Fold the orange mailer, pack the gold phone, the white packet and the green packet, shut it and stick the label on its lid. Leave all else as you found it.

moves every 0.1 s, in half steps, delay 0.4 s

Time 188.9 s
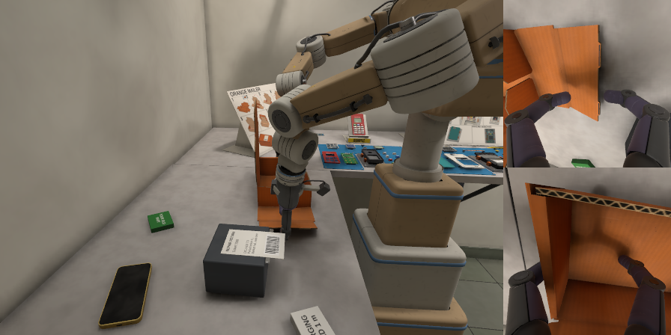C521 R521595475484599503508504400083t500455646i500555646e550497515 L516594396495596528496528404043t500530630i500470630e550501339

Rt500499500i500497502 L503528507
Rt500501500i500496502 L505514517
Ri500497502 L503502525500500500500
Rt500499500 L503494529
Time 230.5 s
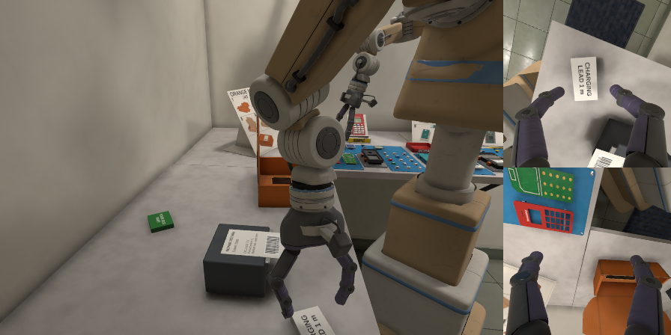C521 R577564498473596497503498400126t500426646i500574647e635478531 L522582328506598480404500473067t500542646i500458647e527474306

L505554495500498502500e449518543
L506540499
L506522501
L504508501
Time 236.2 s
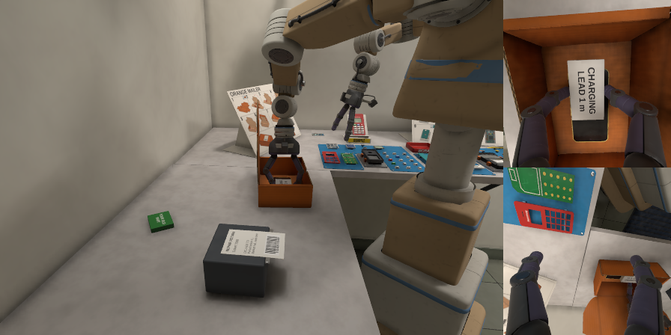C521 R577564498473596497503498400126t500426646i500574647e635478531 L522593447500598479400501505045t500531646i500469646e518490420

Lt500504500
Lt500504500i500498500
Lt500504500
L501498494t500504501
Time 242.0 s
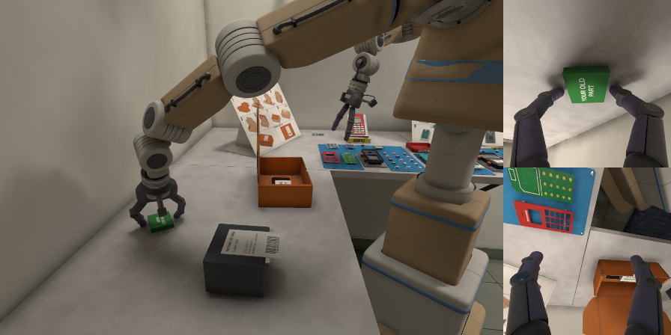C521 R577564498473596497503498400126t500426646i500574647e635478531 L438597407482591537410500456062t500539646i500460646e498500370

Lt500493499i500510499
Lt500493499
L504492499t500493499i500510499
L504478499
L504452499
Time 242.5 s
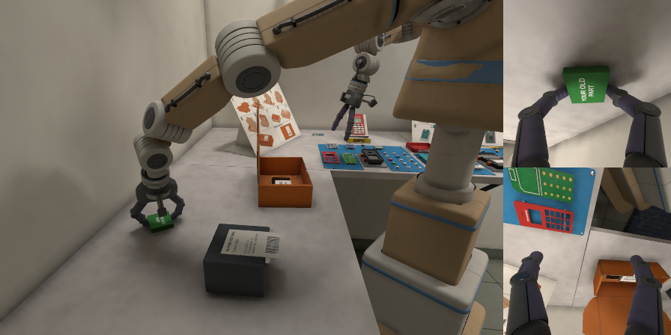C521 R577564498473596497503498400126t500426646i500574647e635478531 L438597407482591537410500456052t500535646i500466646e498500370

L504430499
L506420499
L506424499
L504440499
L502454500
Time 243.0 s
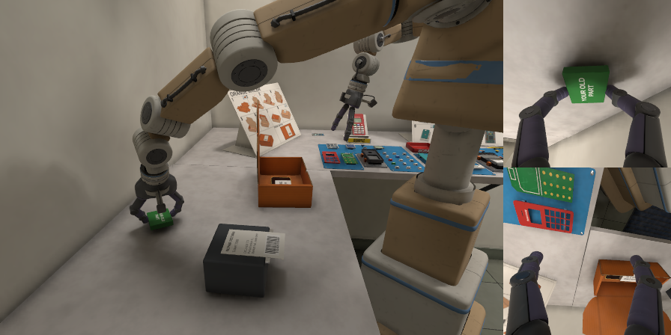C521 R577564498473596497503498400126t500426646i500574647e635478531 L438593407482591536410500456051t500534646i500466646e497495367

L504442501
L504426501
L504434499
L504454499
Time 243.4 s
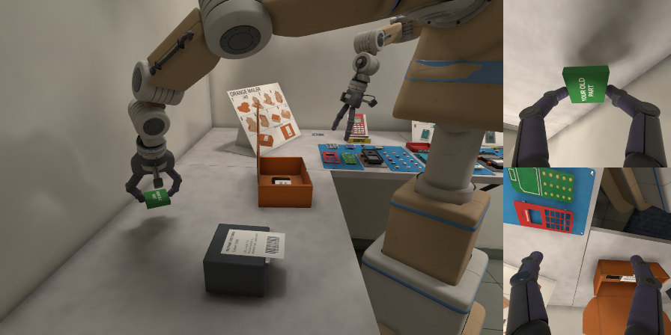C521 R577564498473596497503498400126t500426646i500574647e635478531 L438578407482591536410499456051t500534646i500466646e495484359

L504476501
hold
hold
L504498499
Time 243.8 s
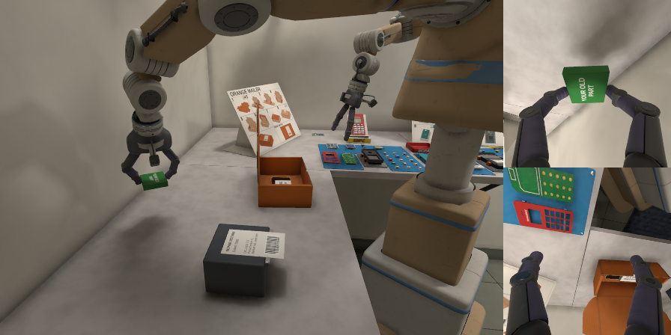C521 R577564498473596497503498400126t500426646i500574647e635478531 L438566407482591536410499456051t500534646i500466646e495477355

hold
hold
hold
L504496499
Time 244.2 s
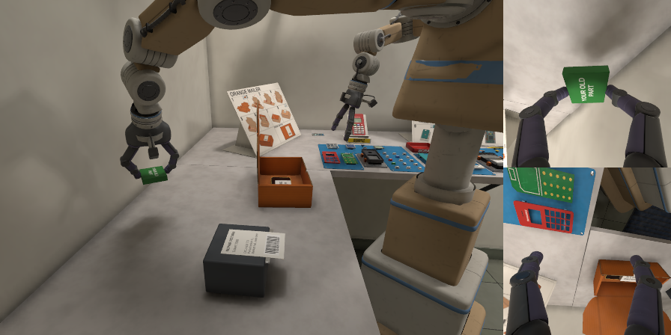C521 R577564498473596497503498400126t500426646i500574647e635478531 L438563407482591536410500456051t500534646i500466646e495475354

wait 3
R530498504502496500500
R560496507504490501500
R589496513507484503500 L506494499
R605498516509480504500
R605498514508482501500
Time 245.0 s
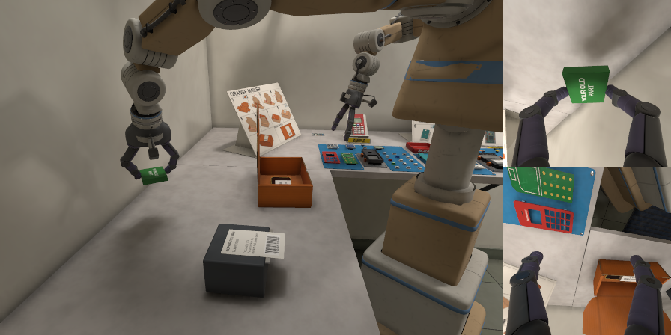C521 R577564498473596497503498400126t500426646i500574647e635478531 L438563407482591536410500456051t500534646i500466646e495475354

R592496511506484501500
R570498509506488501500
R551498508504490501500
R528498503
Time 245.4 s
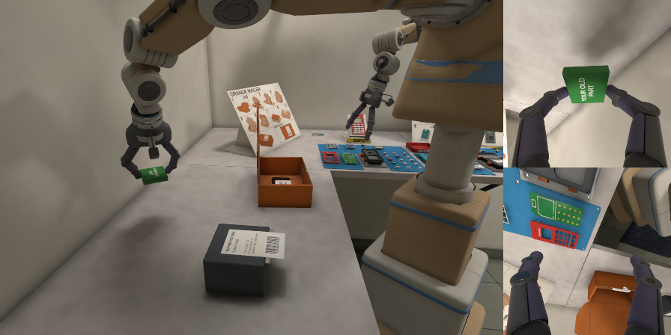C521 R596564501471596499515504401126t500426646i500574647e649478536 L438563407482591536410500456051t500534646i500466646e495475354

R512498500
hold
hold
hold
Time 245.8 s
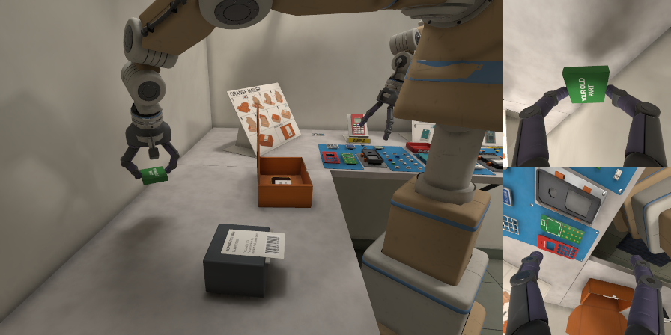C521 R609564503470595500523507403126t500426646i500574647e665479538 L438563407482591536410500456051t500534646i500466646e495476354

hold
R504498501
hold
hold
hold
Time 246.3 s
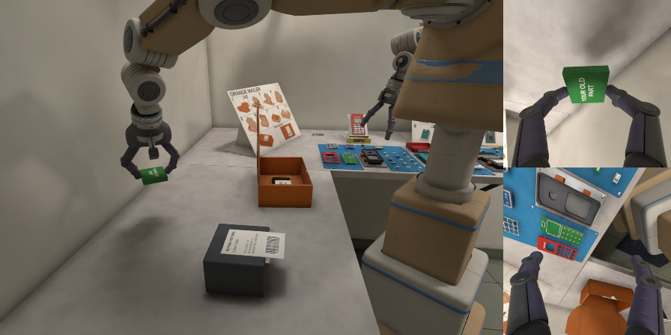C521 R610564503470596500524507403126t500426646i500574647e667479538 L438563407482591536410500456051t500534646i500466646e495476354

B500499503
B502496511
B505493522
B507489534
B509485545
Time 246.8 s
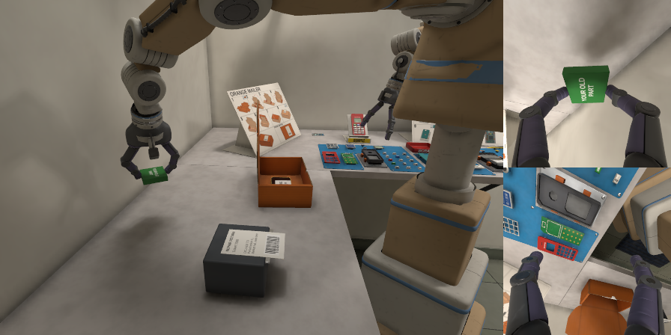C521 R610564503470596500524507403126t500426646i500574647e667479538 L438563407482591536410500456051t500534646i500466646e495476354

B511482556
R504498501 B513480564
B514478571
B516476575
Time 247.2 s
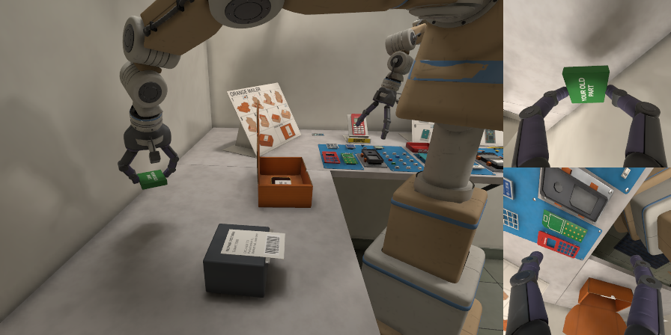C521 R605564505471596498529507405126t500426646i500574647e660479544 L440563399480591535413500451051t500534646i500466646e499475350

B516475577
B516475579
B516476577
B516476576
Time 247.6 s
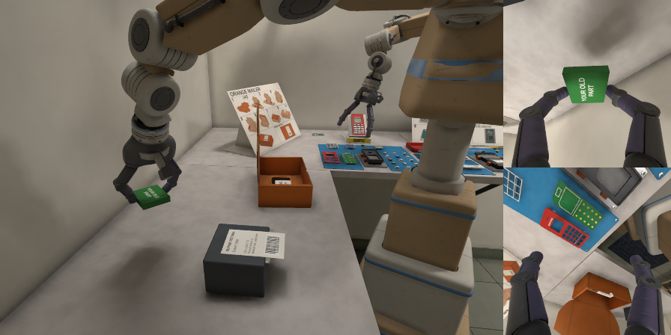C521 R590564511471596493547507412126t500426646i500574647e637479559 L447563376474591531424500435051t500534646i500466646e515476338

B515477571
B513480563
B511482556
B509486545
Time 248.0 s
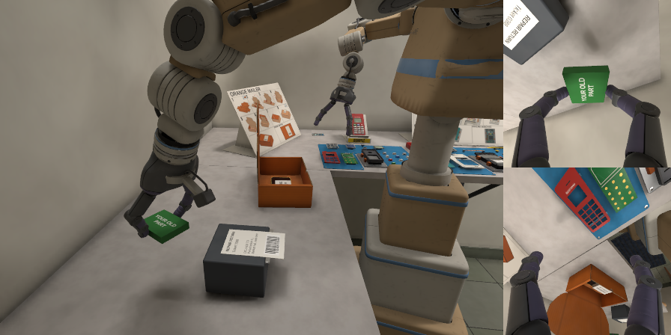C521 R571564514474596486565507425126t500426646i500574647e606479571 L463563350467591524441500420051t500534646i500466646e537476328

B507489534
B504493523
B502496511
hold
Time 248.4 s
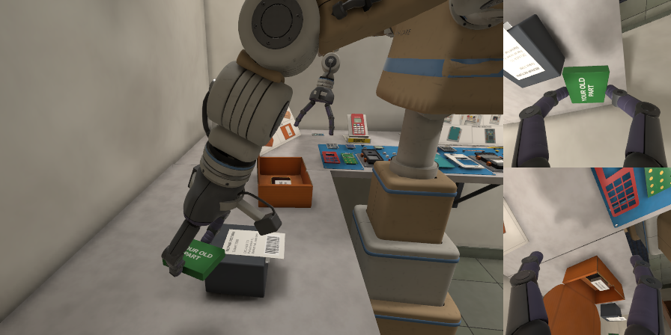C521 R554564513477596482579507439126t500426646i500574647e577479576 L479563331463591517457500410051t500534646i500466646e557476324

hold
L512498525500506500500
L521500549500512500500
L529502573498518500500
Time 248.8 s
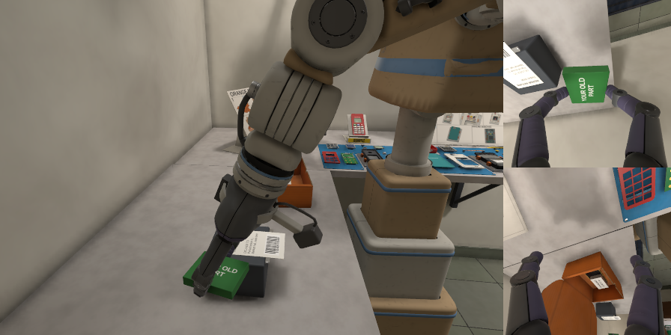C521 R548564511478596480583507445126t500426646i500574647e566479576 L487563325462591514464500407051t500534646i500466646e565475324

L536504588498522500500
L539504595500522498500
L541504597500524498500
L539504597500524498500
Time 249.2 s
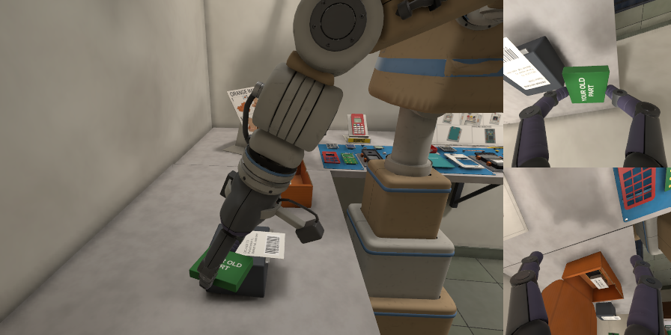C521 R548564511478596480583507445126t500426646i500574647e566479576 L489564329463591516460500408051t500534646i500466646e566475323

L539504597500524498500e484498511
L540504599500526498500e477500516
L539504597500524500500e476498518
L539506597500524500500
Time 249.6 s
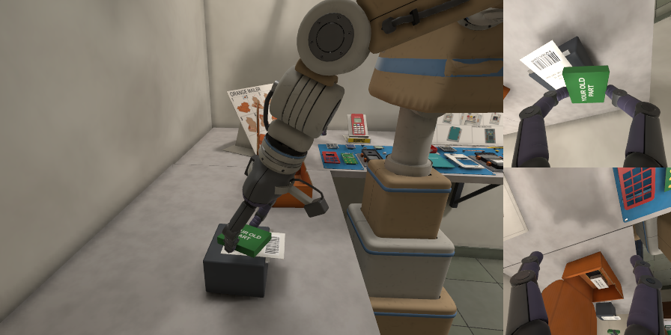C521 R548564512478596480583507445126t500426646i500574647e566479576 L496565349467592521445499416051t500534646i500466646e568475321

L541506597500524498500
L539504597500524498500
L539504597500524498500
L541506597500524498500
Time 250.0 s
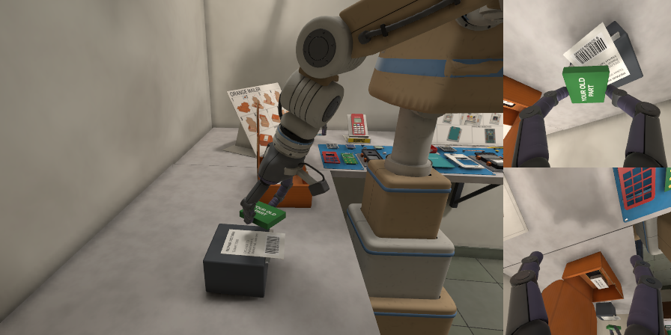C521 R548564512478596480583507445126t500426646i500574647e566479576 L504567370471592526432499427051t500534646i500466646e564475324

L539504597500524500500
L537504595500524500500e455508557
L539506595500524498500e453504564
L539506597500526498500
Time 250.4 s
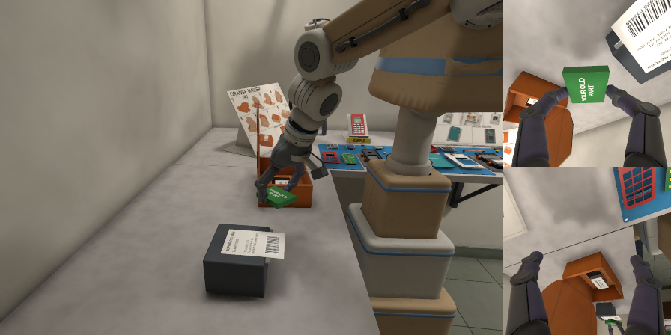C521 R548564512478596480583507445126t500426646i500574647e566479576 L512569390477593530420500440051t500534646i500466646e557477330

L539504597500524500500
L539504595500524500500
L537504595500524498500
L528504597500524498500
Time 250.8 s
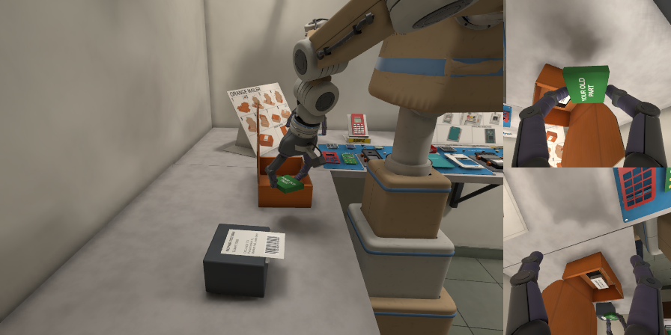C521 R548564512478596480583507445126t500426646i500574647e566479576 L520571411484593533411500455051t500534646i500466646e547478342

L516504601502526500500e478508596
L496502599504526501500e485504593
L480500596506524501500e492506588
L472506594506524503500
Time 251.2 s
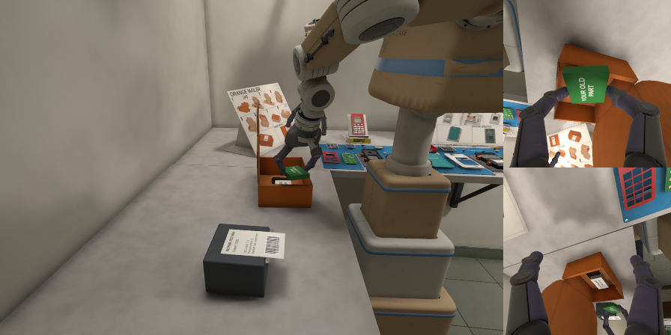C521 R548564512478596480583507445126t500426646i500574647e566479576 L528572432491593535404501472051t500534646i500466646e539481359

L471516588506524503500
L479548559504516503500
L489574528504508503500
L497574507
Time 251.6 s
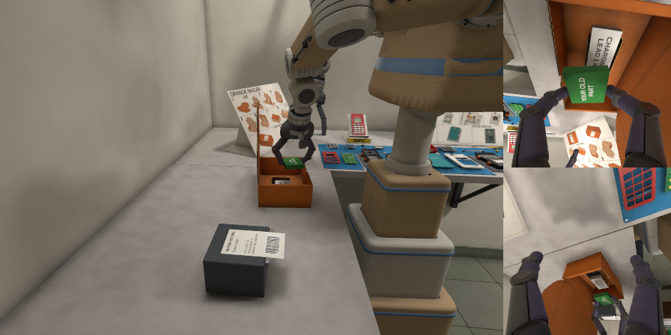C521 R548564512478596480583507445126t500426646i500574647e566479576 L528573453498593538400501491051t500534646i500466646e535483379

L500560498
L503542494
L503528496t500495500i500508499
L503514496t500498500i500503500
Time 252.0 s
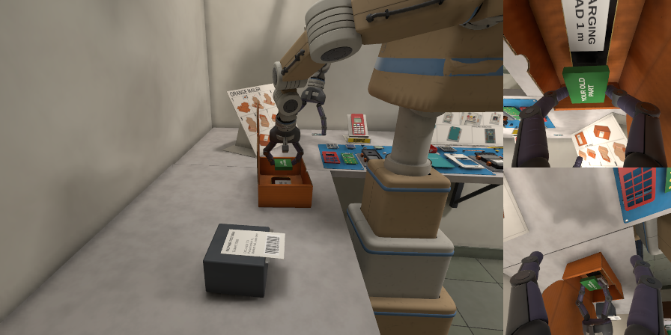C521 R548564512478595480583507445126t500426646i500574647e566479576 L523583468502592540400501504051t500534646i500466646e538490394

Lt500501500i500499500
Lt500503500i500497500
Lt500505500i500495500
hold
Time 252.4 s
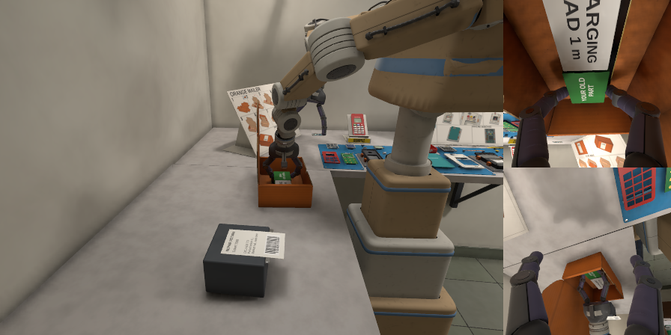C521 R548564512478595480583507445126t500426646i500574647e566479576 L523593468502591541400500504051t500534646i500466646e540497397

hold
hold
L500494498t500502500
L500478498
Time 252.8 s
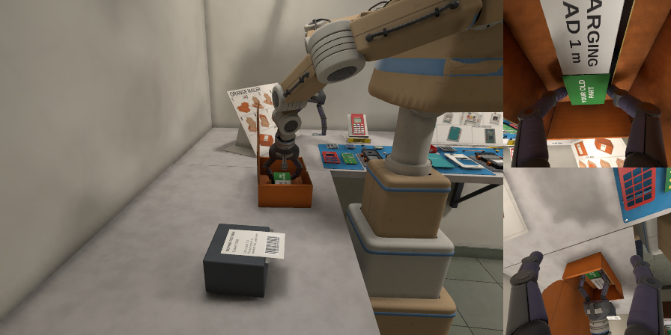C521 R548564512478595480583507445126t500426646i500574647e566479576 L523594468501591541400500504056t500537646i500464646e541498397

L502456498
L502432498
L502418498
L502424498e485446491
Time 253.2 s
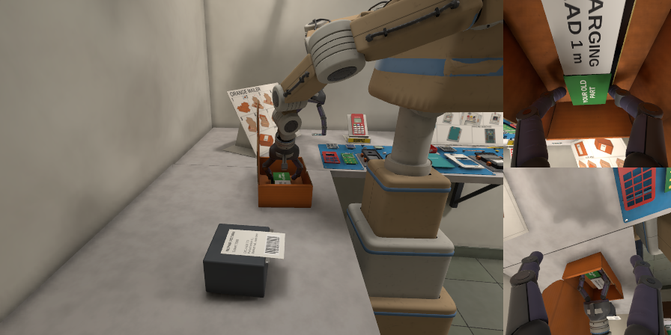C521 R548564512478595480583507445126t500426646i500574647e566479576 L523594468501591541400500503062t500539646i500461646e540498397

L502438498
L502462498
hold
hold
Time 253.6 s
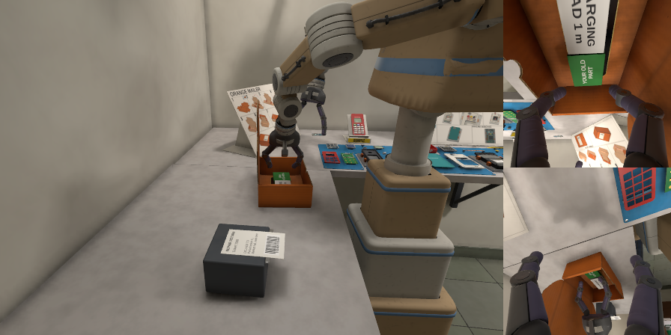C521 R548564512478595480583507445126t500426646i500574647e566479576 L523581468501591541400499503063t500541646i500461646e537490393

hold
hold
hold
L503496496
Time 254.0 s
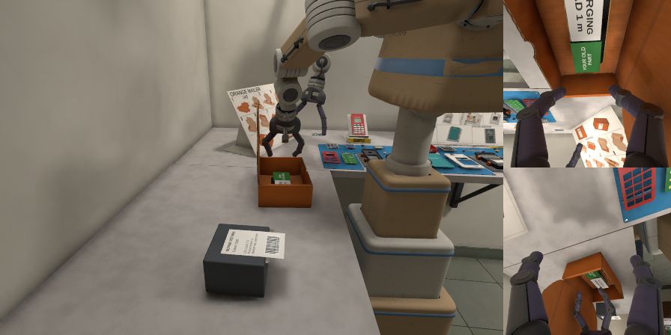C521 R548564512478595480583507445126t500426646i500574647e566479576 L523573468501591541400500503063t500541646i500461646e536483392

L501498494
L499498494
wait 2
R495494495502488502500t500502500i500498500 L507486485499514506500t500498500i500502500
R488490490503476505500t500512500i500488500 L511472472499528514500t500495500i500505500
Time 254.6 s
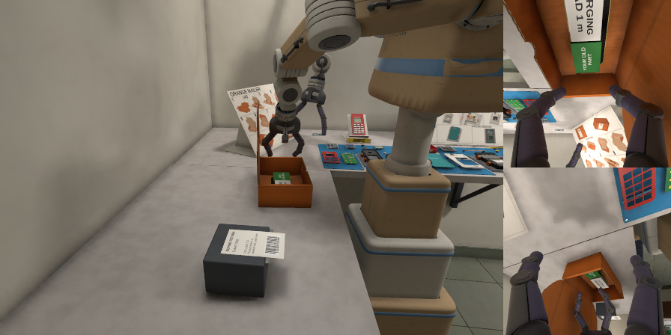C521 R548564512478595480583507445126t500426646i500574647e566479576 L523573468501591541400500503063t500541646i500461646e536483392

R480484486504464509500t500512500 L516458456500542520500
R475482483504456511500t500511500i500489500 L520450447501554525500t500495500i500504500
R471482482506450511500t500507499i500490499 L521446443501560527500i500505500
R473482483506450511500t500505500i500489500 L521448445501558527500t500500501i500501500
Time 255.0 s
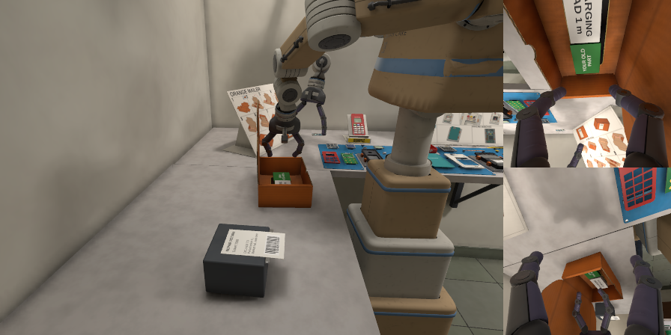C521 R548564512478595479585508447126t500426646i500573647e566479576 L523573466501591540400498507062t500540646i500461646e536482391

R473482483506450511500t500505500i500489500 L521446445501558527500t500496499i500506499
R473482483506450511500t500506500i500488500 L519446444499560528500t500499500i500499500
R473482483506450511500t500507500i500489500 L510450447499560528500
R471482482504452511500t500508500i500489500e488484488 L499456449499558526500e516456456
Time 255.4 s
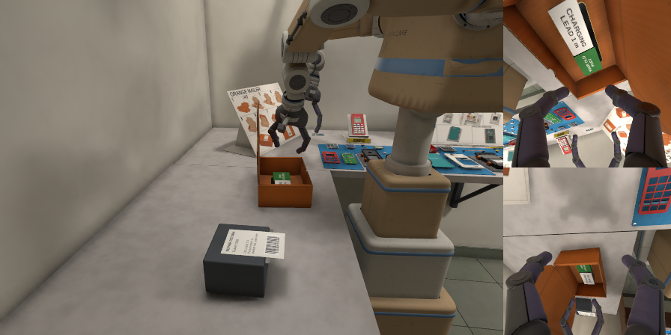C521 R542561509479595476596515476102t500440646i500559647e565477575 L526563456500591541411481542052t500535646i500466646e535472380

R471482482504452513500t500508500i500488500 L482464454499558526500t500501500e517460465
R472482485506450513500t500508500i500495500 L465470457499560528500
R472482485506450513500t500508500i500495500 L453478460499558528500
R471482482506450513500t500508500i500497500 L440482462499558528500
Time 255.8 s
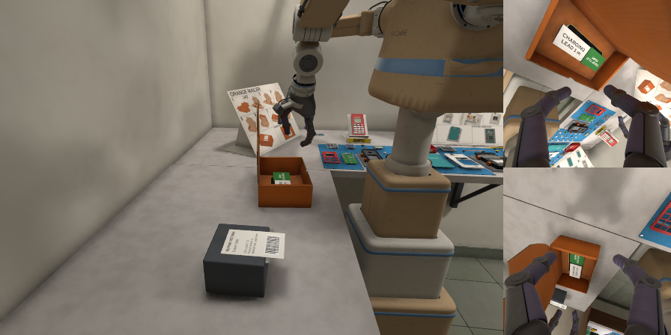C521 R536558505481594473596523513081t500447646i500545647e563476573 L529552445498591541443465575048t500533646i500468646e537461368

R473482483503452515500t500501500i500498500 L436486463499558528500
R473482483503452515500t500507499i500486497 L435484465499558528500e501500494
R474484485503452515500t500505500i500499500 L445486469499552526500e498506500
R472482485503452517500 L450488472499546524500e498506500
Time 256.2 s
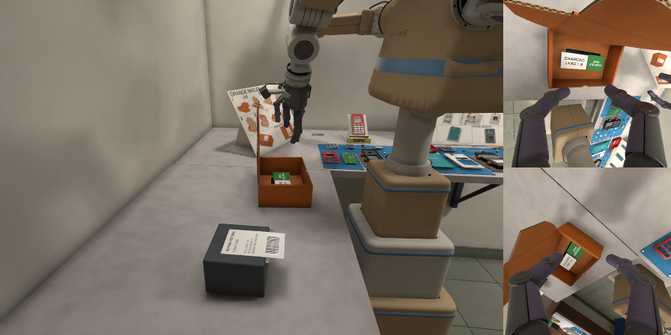C521 R529554502484594469583530548062t500457646i500536647e561473571 L522546436497591542488458590050t500534646i500467646e541454361

R472482485503452517500 L461490478499536518500e498508500
R472482485503452517500 L474492485499526514500e497506504
R474484485501452516500 L487494492499514508500e497504506
R472482485501452518500
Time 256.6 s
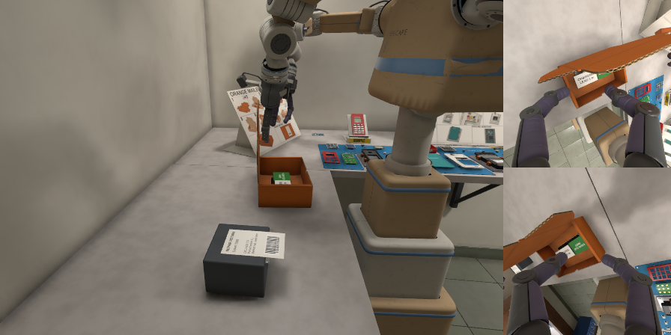C521 R523551498486593466557536574047t500464646i500528646e558470567 L509544429497591542533461586051t500534646i500467646e542453359

R472482485501452518500 L502498500
R472482485503452517500
R470482484503452517500
R473482483501452516500
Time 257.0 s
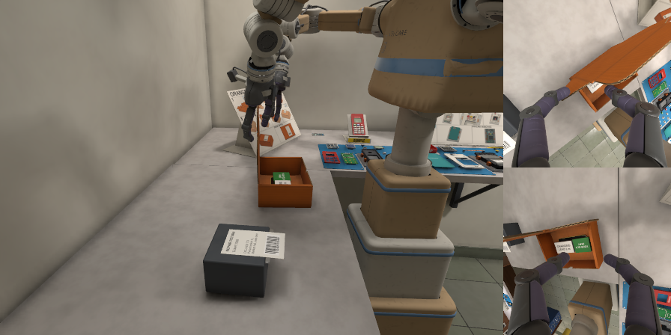C521 R516548495487592463523539589050t500466646i500533647e556468564 L502542425496590542553466577051t500534646i500467646e542454359

R476484485501456516500
R480486488501462514500
R483488491502472511500
R489490492500480508500
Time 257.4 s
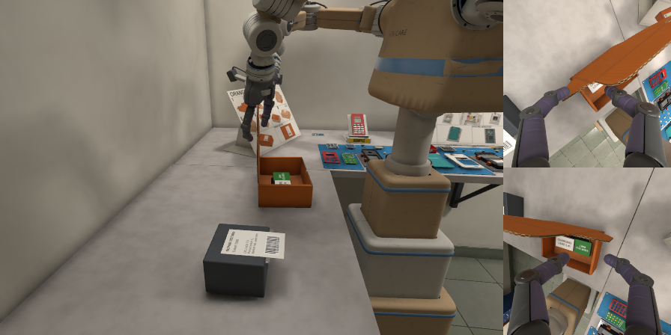C521 R510545492490591460486539591050t500466646i500533647e553465559 L502542425496591542554466578051t500534646i500467646e541454359

R496494497499488504500
R502496498500496502500
hold
hold
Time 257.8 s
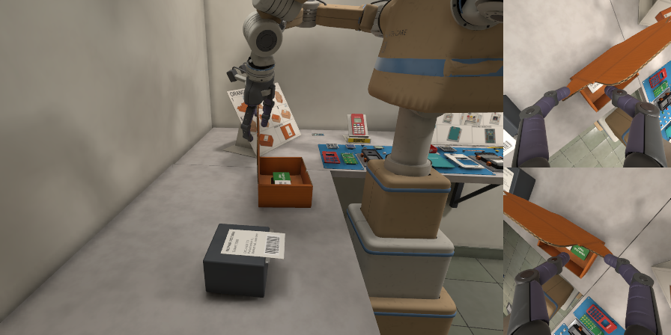C521 R505542489493591458457535583050t500466646i500533647e550463553 L502542425496591542553466578051t500534646i500467646e541454359

hold
R502498500
hold
L504498501
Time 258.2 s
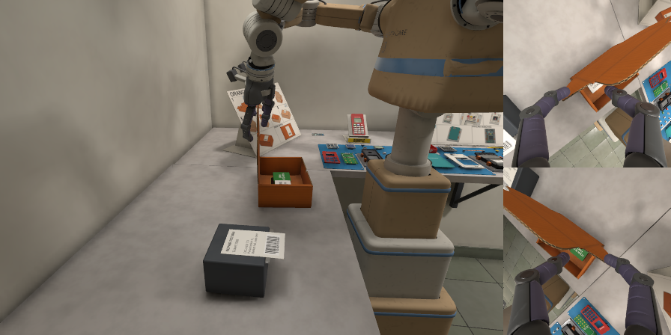C521 R504542488493590458452534581050t500466646i500533647e550462553 L502542425496591542553466578051t500534646i500467646e541454359

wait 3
R503524493 L503522507502500500500
R503548484500498500500 L504546513
R501552484 L504550513
R500542488502502500500 L504540511500498500500
R505522495502514500500 L507522507500486500500
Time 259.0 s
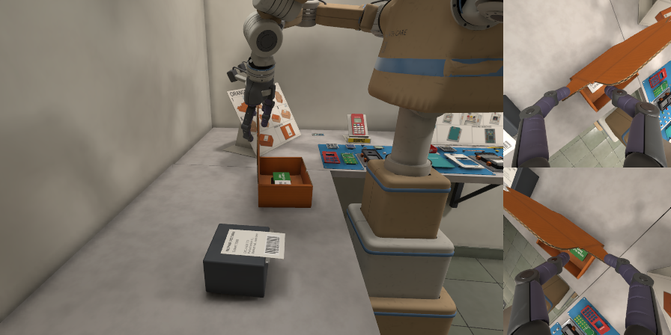C521 R504542488493590458452534581050t500466646i500533647e550462553 L502542425496591542553466578051t500534646i500467646e541454359

R509504498500528498500 L509504504498472500500
R511496498500534498500 L510496502498466498500
R511496498500534498500 L510496500498466498500
R511498498501534496500 L508498500499466496500
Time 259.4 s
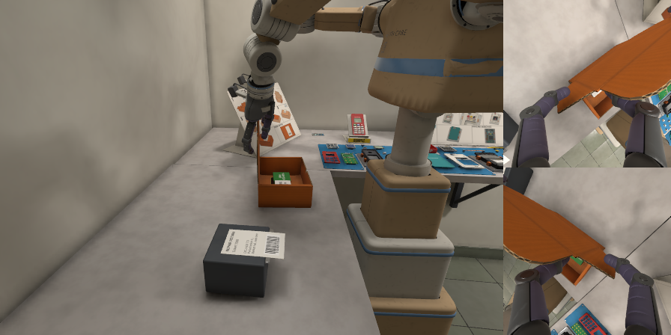C521 R504552485494591458452534581050t500466646i500533647e548468549 L502552428496590543553466578051t500534646i500467646e539461361

R508498500501534496500 L508498501499466496500
R509496498503534496500 L510498502498466498500
R509496498503534496500e496496491 L510496502498466498500
R509498496501532496500e494496489 L511498504499468496500e497504507
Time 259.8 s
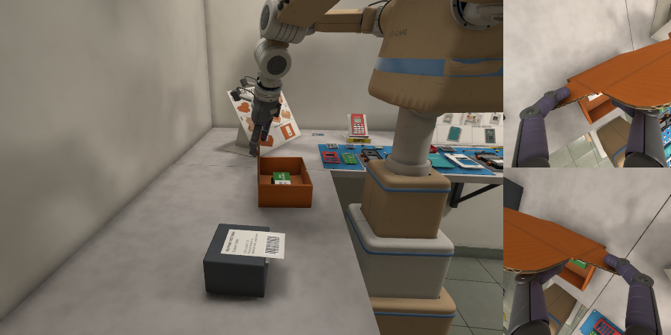C521 R505553485486591461472534590051t500466646i500533647e549470552 L503553428488591540534466588051t500534646i500467646e539462360

R512498492501530496500i500500499 L511498506499470496500e495498517
R512498490501530496500 L513498508499472496500e494498521
R512498490501528496500 L513498508499472496500t500501501e494500521
R512496492499528496500 L512498510501470496500t500502501i500501500e494502521
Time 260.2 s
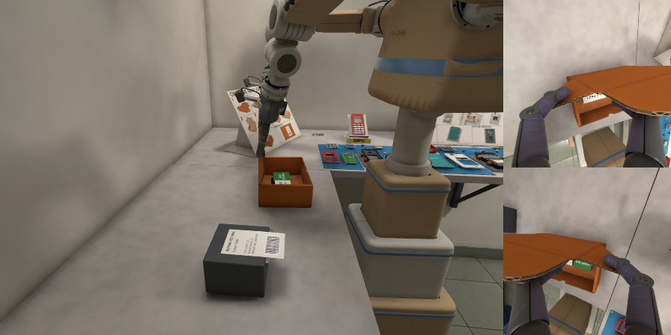C521 R506553485479592466496533594051t500466646i500534647e549470551 L504553428481592535510466593051t500534646i500466646e539462360

R510498490498528498500i500499500 L510498510500470498500
R511498486500526498500t500497500 L510498512500474498500t500503501
R510498481500524498500 L511496518500476498500t500504501
R508498481500522498500 L510496520500478498500
